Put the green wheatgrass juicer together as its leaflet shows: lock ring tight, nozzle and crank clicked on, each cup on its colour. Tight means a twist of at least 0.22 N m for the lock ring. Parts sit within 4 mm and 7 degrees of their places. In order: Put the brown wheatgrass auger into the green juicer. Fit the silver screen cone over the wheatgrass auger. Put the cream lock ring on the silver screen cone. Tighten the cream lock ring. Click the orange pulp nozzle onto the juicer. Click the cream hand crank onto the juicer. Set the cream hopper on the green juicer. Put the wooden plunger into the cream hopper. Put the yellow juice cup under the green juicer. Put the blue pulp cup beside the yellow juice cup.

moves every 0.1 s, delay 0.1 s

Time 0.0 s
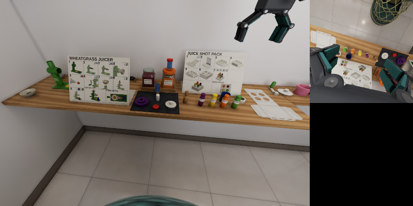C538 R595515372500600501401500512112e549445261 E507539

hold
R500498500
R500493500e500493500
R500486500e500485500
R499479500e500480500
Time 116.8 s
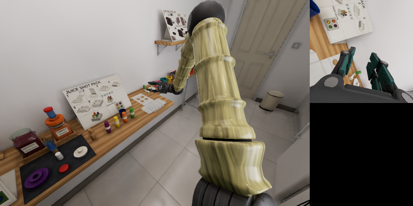C534 R492601471416517552523424561043e542494370 E461534

R502519527487511507500e502518513
R502519527487511507500e502518512
R501519526487511507500e501518512
R501520526486511507500e501518511
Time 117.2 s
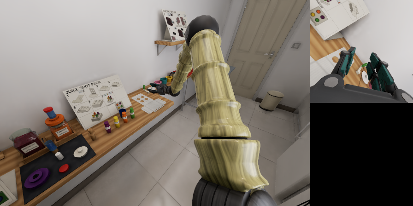C534 R493610483423519561541441570043e543502377 E461534

R501518527486511508500e500519511
R502519526487511507500
R502519527487511507500
R501519527487511507500
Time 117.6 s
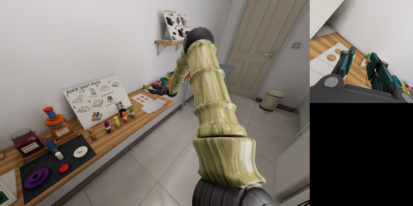C534 R494619495431524568558462572043e543511382 E461534

R501519527487512507500
R501518526487511507500
R501518526487511507500
R499517526488510506500
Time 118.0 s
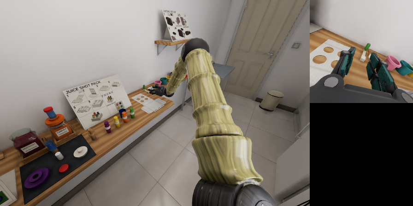C534 R495628507439531573573484567043e543521386 E461534

R496516525491508505500
R492513523494505503500e489522508
R489509518
R491504510500501500500
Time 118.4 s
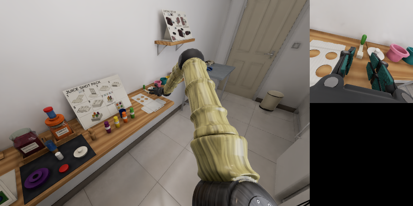C534 R494636519445537575580499559043e541531390 E461534

R496500503
hold
hold
hold
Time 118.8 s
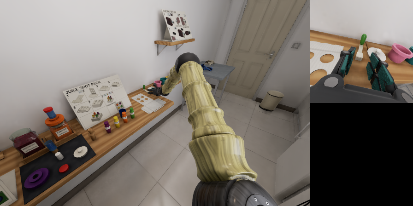C534 R492638522446537575581499559043e539534392 E461534

hold
hold
hold
R499498499
R499497499
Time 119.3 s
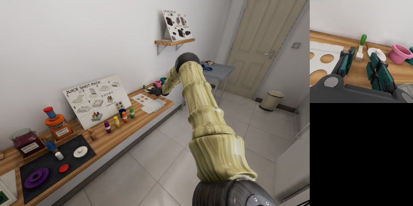C534 R492637522446537575581499559043e539534391 E461534

hold
hold
hold
R498500501
R496501504
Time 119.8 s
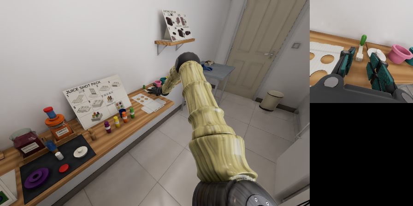C534 R492637522446537575581499559043e539534391 E461534

R493503508
R490506511
R487507513
R487506514
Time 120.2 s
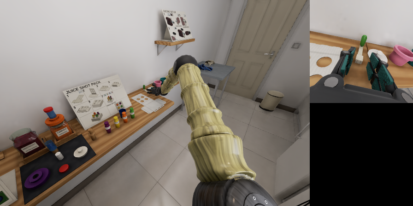C534 R489639525446537575581499559043e536538393 E461534

R490504511
R494503507
R498501503
R499500500
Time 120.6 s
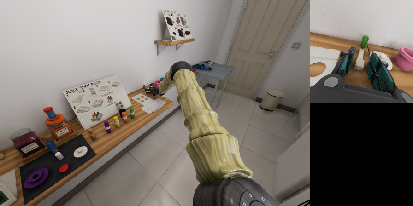C534 R484641531446537575581499559043e533545394 E461534

hold
hold
R500499500500500500460
R500499500500500500460
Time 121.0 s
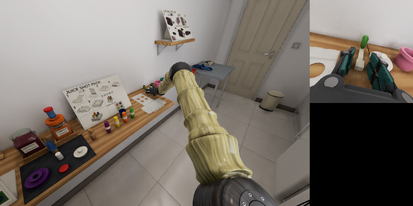C534 R484641531446537575581499559043e533546394 E461534

R500499499500500500460
hold
hold
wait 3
R499494499
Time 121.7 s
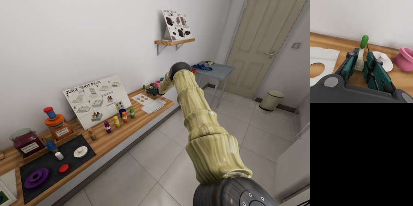C534 R484641531446537575581499559023e533546394 E461534

R499489499
R500481498e500486497
R500475494e502478495
R500470485e507467491
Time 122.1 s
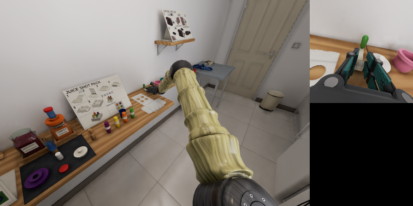C534 R484637531446537575581499559023e533542393 E461534

R501469474e510459488
R501469464e510452483
R500469458e508450480
R500470456e506451478
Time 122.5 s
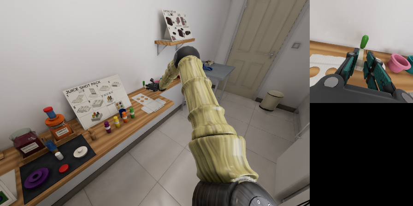C534 R485624520446537576581499558023e536524388 E461534

R500470456e505453476
R501471455e504455474
R501471456e503458473
R500470456
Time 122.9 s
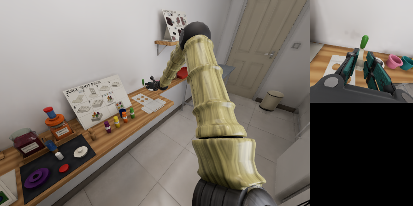C534 R486612501446537576581499558023e538503377 E461534

R500470456
R501470456
R501471456
R500471456
